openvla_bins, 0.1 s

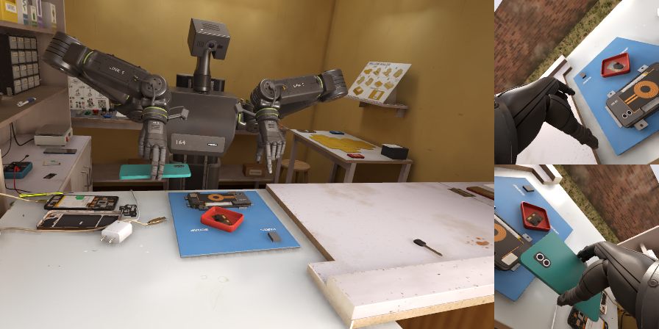R -225 12 777, -19 94 28, 30 33 -89, 72, tips 13 -2 105, 19 82 105, 5 82 106, -9 36 47, -19 35 43. L 45 -2 858, -12 94 31, -29 -33 90, 60, tips 13 11 103, 13 -87 104, 5 -37 62, -8 -34 54, -18 -33 49. Base. Camera 375, 12 -94 -31

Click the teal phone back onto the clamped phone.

145 131 134 128 128 128 180 128 128 128 128 128 128 128 128 128 128 128 128 128 128 128 142 123 131 129 127 128 191 128 128 128 128 128 128 128 128 128 128 128 128 128 128 128 128 128 128
